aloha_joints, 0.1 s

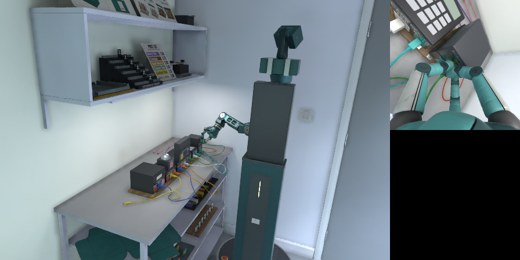R joints -62 24 77 41 -95 27, 225 524 964, 2 72 -69, 89 31 34, 8, tips 0 -12 149, -10 -6 136, -12 7 151. Torso joints 795. Base. Camera -1651 -214 1671, 88 37 -30, 40 -91 4
[-1.084, 0.420, 1.342, 0.719, -1.663, 0.471, 0.05, 0.000, -0.012, 0.149, -0.010, -0.006, 0.136, -0.012, 0.007, 0.151, 0.795, 0.000, 0.000, 0.000]

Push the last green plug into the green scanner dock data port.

[-1.098, 0.440, 1.299, 0.716, -1.622, 0.464, 0.06, 0.000, 0.008, 0.137, -0.010, -0.005, 0.137, 0.017, -0.009, 0.128, 0.794, 0.000, 0.000, 0.000]
